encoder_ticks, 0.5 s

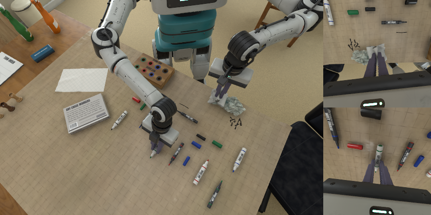R joints 90 20 -103 59 -102 76 -97, 651 -214 886, 23 -20 -95, 65 76 0, 16. L joints 91 22 -83 88 91 -97 34, 481 70 985, 0 0 -100, -55 -84 0, 7. Torso joints 369. Camera 807 -160 1598, -43 -2 -90, 10 99 -7
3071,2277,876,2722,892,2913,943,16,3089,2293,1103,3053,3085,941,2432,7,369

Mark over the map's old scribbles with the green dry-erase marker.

3083,2281,883,2728,902,2927,938,0,3089,2331,1127,3037,3110,938,2439,7,369
